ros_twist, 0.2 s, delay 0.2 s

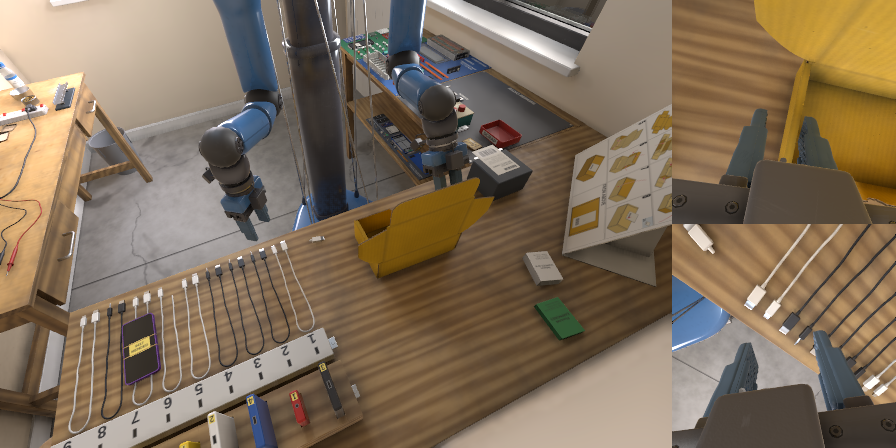R 373 -341 116, 9 2 -100, 76 -65 6, 53. L 492 124 117, 52 2 -86, 1 -100 -1, 31. Base. Camera 882 -307 688, -59 19 -78, 38 92 -6

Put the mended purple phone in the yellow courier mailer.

right_twist: {linear: {x: -0.021, y: -0.263, z: -0.004}, angular: {x: 0.00, y: -0.16, z: -0.67}}
right_gripper: {position: 0.065}
left_twist: {linear: {x: 0.001, y: 0.141, z: 0.004}, angular: {x: 0.10, y: 0.20, z: 0.03}}
left_gripper: {position: 0.043}
cmd_vel: {linear: {x: 0.000, y: 0.000}, angular: {z: 0.00}}
